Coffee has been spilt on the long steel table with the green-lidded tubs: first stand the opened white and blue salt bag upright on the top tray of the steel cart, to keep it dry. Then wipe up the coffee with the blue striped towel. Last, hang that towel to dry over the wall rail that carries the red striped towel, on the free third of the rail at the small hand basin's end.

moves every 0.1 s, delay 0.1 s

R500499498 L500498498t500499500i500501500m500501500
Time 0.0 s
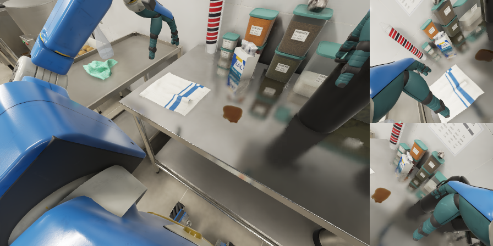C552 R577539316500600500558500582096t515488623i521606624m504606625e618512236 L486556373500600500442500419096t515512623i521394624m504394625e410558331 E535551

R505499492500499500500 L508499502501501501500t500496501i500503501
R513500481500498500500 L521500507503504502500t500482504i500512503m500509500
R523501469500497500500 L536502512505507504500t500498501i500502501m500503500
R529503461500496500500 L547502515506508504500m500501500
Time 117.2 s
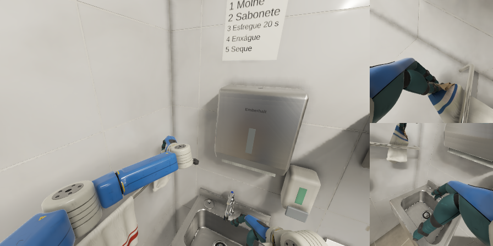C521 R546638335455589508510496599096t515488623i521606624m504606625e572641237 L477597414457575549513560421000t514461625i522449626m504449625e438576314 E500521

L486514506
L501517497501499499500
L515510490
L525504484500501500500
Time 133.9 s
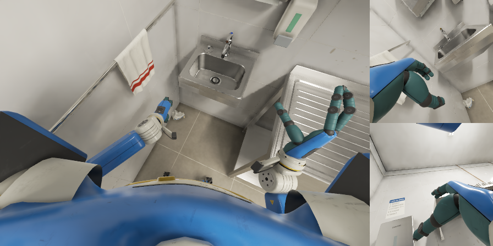C565 R572573299489467594556420478096t515488623i521606624m504606625e562609179 L483659341507594534481534408062t515492624i521414625m504415625e409618250 E507564

hold
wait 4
R500499500 L501500500
hold
hold
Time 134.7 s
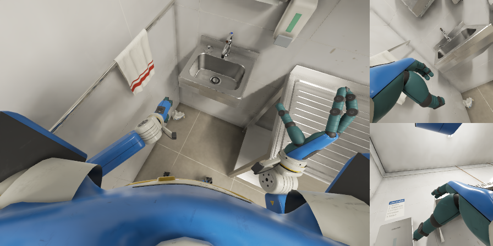C565 R572573298489467594556420478096t515488623i521606624m504606625e562609179 L483659341507594534481534408062t515492624i521414625m504415625e409618250 E507564

L500499500
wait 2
R500500499 L500500499
R500502499 L500502499
R500506499e500507501 L500505499e500507500
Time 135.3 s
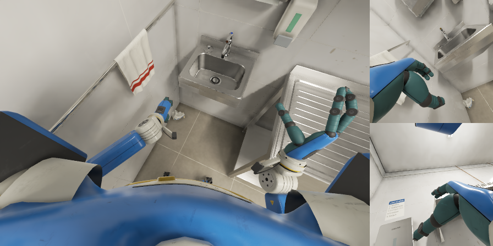C565 R572573298489466594556420478096t515488623i521606624m504606625e562609179 L483660341507594534481534408062t515492624i521414625m504415625e409618250 E507564

R501510499e500512501 L500509500e500512500
R501513500e500517501 L500513500e500516501
R500515500e500518501 L500515500e500517500
R500519499e500521501 L500519499e500520500
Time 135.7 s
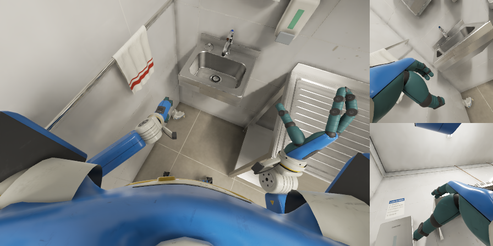C565 R572573298489467594556420478096t515488623i521606624m504606625e562608179 L483659341507594534481534408062t515492624i521414625m504415625e409618250 E507564

R500522499e500522500 L500522499e500522500
R500525499e500523500 L500525499e501523499
R500527499e501523501 L500527499e502524499
R500525499e500524501 L500525499e501524499
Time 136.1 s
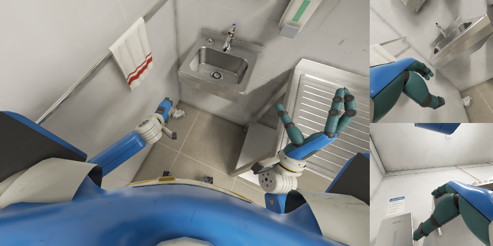C565 R572575298489467594556420478096t515488623i521606624m504606625e562609179 L483661341507594534481534408062t515492624i521414625m504415625e409619250 E507564

R500523499e500524501 L500523500e501524500
R500523499e500524501 L500523500e501524500
R500523499e500524501 L500523500e500523500
R500522499e500524501 L500522499e500523500
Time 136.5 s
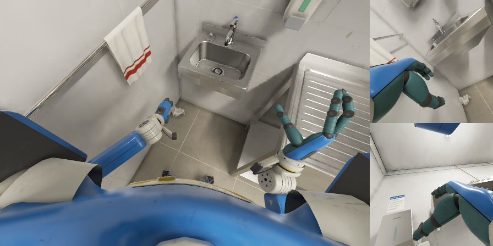C565 R572575298489467594556420478096t515488623i521606624m504606625e562608179 L483661341507594534481534408062t515492624i521414625m504415625e409618249 E507564

R500522499e500524501 L500522499e500523500
R500522499e500523501 L500522499e500523500
R500521500e500523501 L500521500e500523501
R500522500e500523501 L500521500e500523500
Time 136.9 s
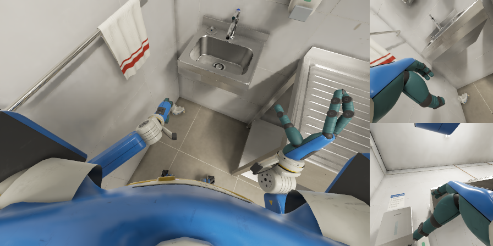C565 R572575298489466594556420478096t515488623i521606624m504606625e562608179 L483661341507594534481534408062t515492624i521414625m504415625e409618249 E507564

R500521499e500523501 L500521500e500523500
R500521499e500523500 L500521499e500523500
R500521499e500523500 L500521499e500523500
R500522499e500524501 L500522499e500523500
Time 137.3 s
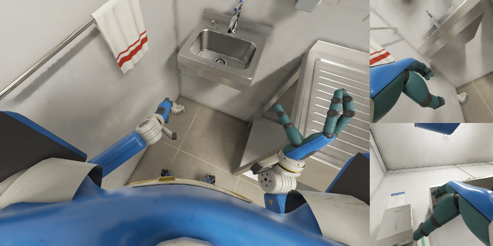C565 R572575298489466594556420478096t515488623i521606624m504606625e562608179 L483661341507594534481534408062t515492624i521414625m504415625e409617249 E507564

R500523499e500524501 L500523499e500523500
R500522499e500523501 L500522500e500523501
R500522499e500523500 L500521500e500523501
R500522500e500523501 L500522500e501523500
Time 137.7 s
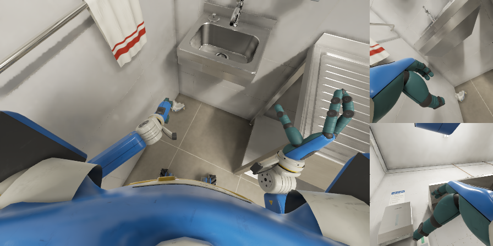C565 R572575298489466594556420478096t515488623i521606624m504606625e562608179 L483661341507594534481534408062t515492624i521414625m504415625e409617249 E507564

R500522500e500523501 L500522499e500523500
R500523499e500523501 L500523499e501523500
R500522499e500523500 L500521499e500523500
R500522499e500523500 L500522500e501523500
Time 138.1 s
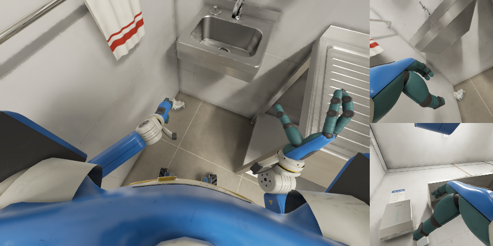C565 R572575298489466594556420478096t515488623i521606624m504606625e562608179 L483661341507594534481534408062t515492624i521414625m504415625e409617249 E507564

R500520499e500523501 L500521500e500523501
R500521499e500523500 L500522500e500523501
R500522500e500523501 L500521499e500523500
R500523500e500523501 L500522499e500523500
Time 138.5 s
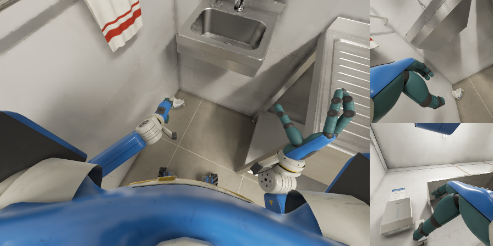C565 R572575298489466594556420478096t515488623i521606624m504606625e562608179 L483661341507594534481534408062t515492624i521414625m504415625e409617250 E507564

R500521499e500523501 L500521499e500523500
R500522499e500523500 L501522500e500523501
R500522499e500523500 L500522500e501523500
R500522500e500523501 L500522500e500523500
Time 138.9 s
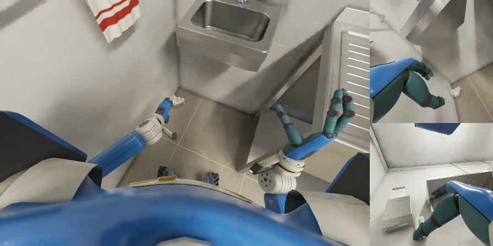C565 R572575298489467594556420478096t515488623i521606624m504606625e562608179 L483661341507594534481534408062t515492624i521414625m504415625e409617250 E507564

R500521500e500523501 L500521499e500523500
R501521499e500523500 L500521499e500523500
R501522499e500523500 L500522499e500523500
R500523499e500523500 L500523500e500523500
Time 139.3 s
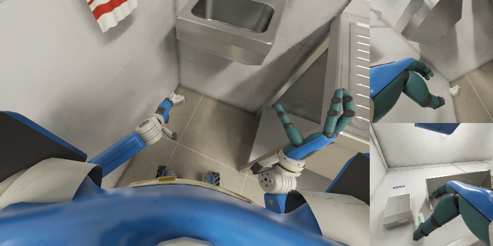C565 R572575298489466594556420478096t515488623i521606624m504606625e562608179 L483661341507594534481534408062t515492624i521414625m504415625e409617249 E507564

R500521500e500523501 L500521500e500523501
R500517500e500523500 L500517500e499522501
R500513499e499521500 L500513499e498520502
R500511499e499515500 L500510499e499515501
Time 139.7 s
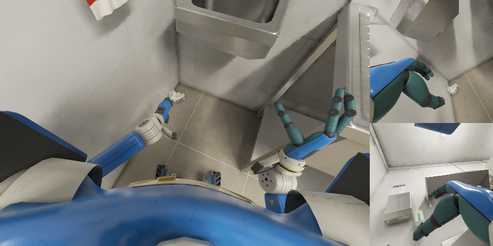C565 R572574298489466594556420478096t515488623i521606624m504606625e562608179 L483660341507594534481534408062t515492624i521414625m504415625e409617250 E507564

R500507499e500508500 L500506500e500508500
Re501503501 L500503500e501503500
hold
hold
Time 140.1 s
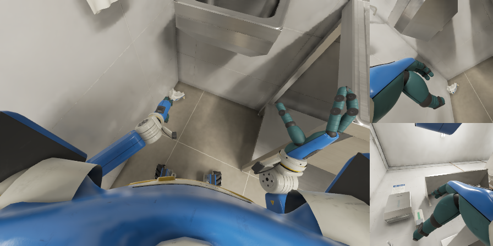C565 R572573298489467594556420478096t515488623i521606624m504606625e562609179 L483659341507594534481534408062t515492624i521414625m504415625e409618250 E507564

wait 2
R500502499 L500502499
R500506499e500506501 L500505500e500506500
R500510500e500512501 L500509500e500511500
R500514500e499517501 L500513500e500516501
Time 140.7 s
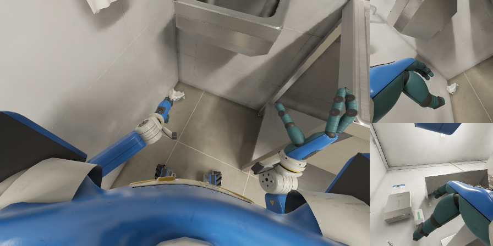C565 R572573298489466594556420478096t515488623i521606624m504606625e562608179 L483660341507594534481534408062t515492624i521414625m504415625e409618250 E507564

R500516500e499518501 L500516500e500518500
R500520499e500521500 L500520499e500521500
R500524499e501523500 L500524499e500523500
R500527499e501524501 L500527499e501524499
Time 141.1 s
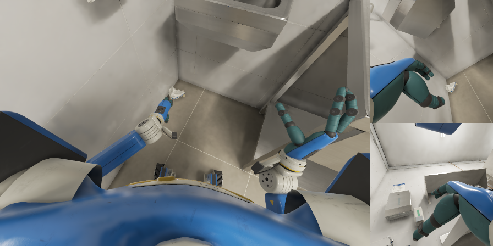C565 R572573298489466594556420478096t515488623i521606624m504606625e562608179 L483659341507594534481534408062t515492624i521414625m504415625e409617250 E507564

R500527500e500524501 L500527500e502524499
R500525500e500524501 L500525500e502524499
R500522500e500523501 L500522500e500523500
R500521499e500523500 L500521500e500522500
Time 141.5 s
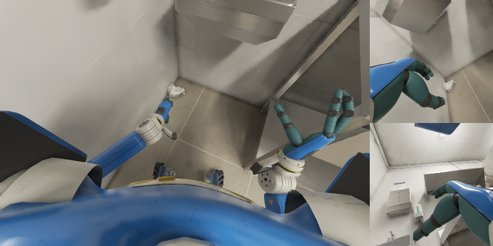C565 R572575298489467594556420478096t515488623i521606624m504606625e562608179 L483661341507594534481534408062t515492624i521414625m504415625e409617249 E507564

R500521499e500523500 L500521500e500522501
R500522499e500523500 L500522500e500523500
R500523500e500523501 L500523499e500523500
R500522500e500523501 L500522499e500523500
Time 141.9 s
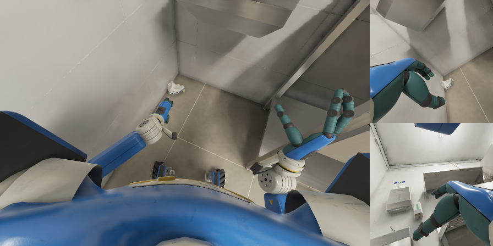C565 R572575298489466594556420478096t515488623i521606624m504606625e562608179 L483661341507594534481534408062t515492624i521414625m504415625e409617250 E507564

R500522499e500523500 L500522499e500523500
R500521499e500523500 L500521500e500523500
R500522499e500523500 L500522500e500523500
R500521500e500523501 L500521500e500523500
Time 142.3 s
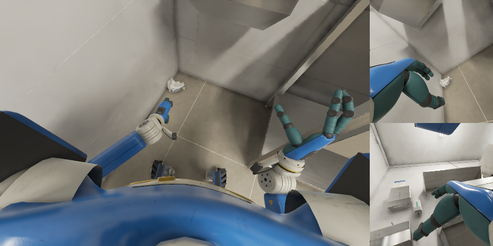C565 R572575298489467594556420478096t515488623i521606624m504606625e562608179 L483661341507594534481534408062t515492624i521414625m504415625e409617250 E507564

R500523500e500523501 L500522500e501523500
R500522500e500523501 L500522500e500523500
R500521499e500523500 L500521499e500523500
R500522499e500523500 L500522499e500523500
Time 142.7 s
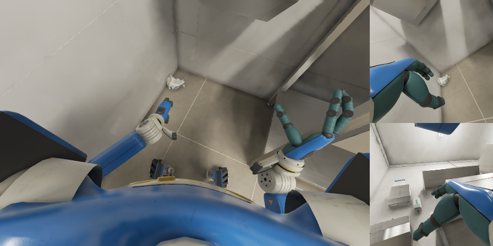C565 R572575298489466594556420478096t515488623i521606624m504606625e562608179 L483661341507594534481534408062t515492624i521414625m504415625e409618249 E507564

R500522499e500523500 L500521500e500523500
R500522500e500523501 L500522500e500523501
R500522500e500523501 L500522500e500523501
R500523500e500523501 L500523500e500523500
